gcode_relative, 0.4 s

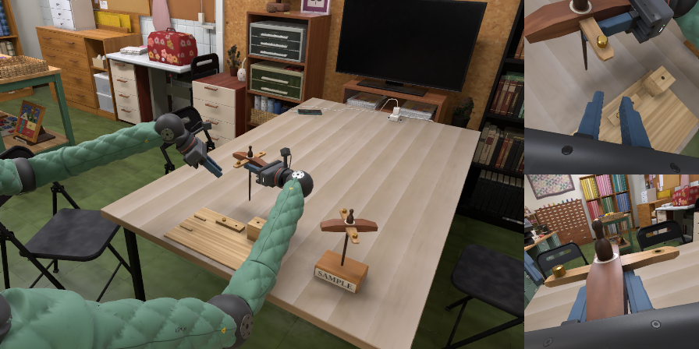R 980 127 182, 3 100 -2, 100 -3 0, 30. L 854 160 188, 51 -45 -73, -66 -75 0, 22. Base. Camera 112 -639 764, 68 56 -47, 65 -76 3

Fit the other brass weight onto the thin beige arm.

T1 G91 G1 X0.5 Y-0.7 Z-0.5 A0.0 B0.0 C0.0 S0.0
T2 G91 G1 X-18.9 Y-29.5 Z-83.4 A0.3 B0.0 C-3.1 S29.6
